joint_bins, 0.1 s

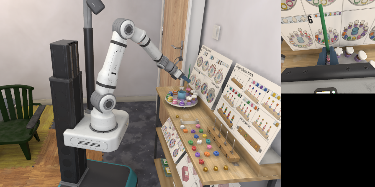R joints -48 13 119 -99 25 119, 541 393 139, 78 25 -57, 30 -95 0, 8. Torso joints 290. Base. Camera 473 -1038 655, -16 90 -41, 98 18 2

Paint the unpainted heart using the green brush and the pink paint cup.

130 129 127 126 127 129 0 128 128 128 128
